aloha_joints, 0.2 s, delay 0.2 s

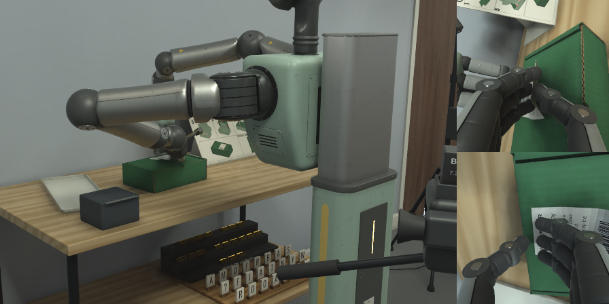R joints 109 -6 -127 51 -65 33 -33, 687 -10 867, 12 1 -99, -99 -8 -12, 8, tips 0 -14 144, 23 12 146, 0 12 147, -23 12 147. L joints 84 45 -113 121 8 -35 108, 587 -9 877, 69 -62 -36, -52 -10 -85, 0, tips 0 7 144, 23 1 144, 0 -6 147, -23 -2 144. Torso joints 612. Base. Camera -892 1175 1302, 70 -67 -22, -69 -72 1
[1.470, 0.783, -1.974, 2.117, 0.141, -0.619, 1.883, 0.00, 0.000, 0.007, 0.144, 0.023, 0.001, 0.144, 0.000, -0.006, 0.147, -0.023, -0.002, 0.144, 1.896, -0.112, -2.222, 0.896, -1.132, 0.573, -0.579, 0.06, 0.000, -0.014, 0.144, 0.023, 0.012, 0.146, 0.000, 0.012, 0.147, -0.023, 0.012, 0.147, 0.612, 0.000, 0.000, 0.000]

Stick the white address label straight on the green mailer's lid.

[1.469, 0.783, -1.974, 2.116, 0.141, -0.617, 1.883, 0.00, 0.000, 0.003, 0.143, 0.023, 0.001, 0.144, 0.000, 0.003, 0.143, -0.023, -0.001, 0.143, 1.868, -0.104, -2.213, 0.915, -1.113, 0.533, -0.561, 0.07, 0.000, -0.014, 0.145, 0.023, 0.012, 0.147, 0.000, 0.012, 0.147, -0.023, 0.012, 0.147, 0.612, 0.000, 0.000, 0.000]
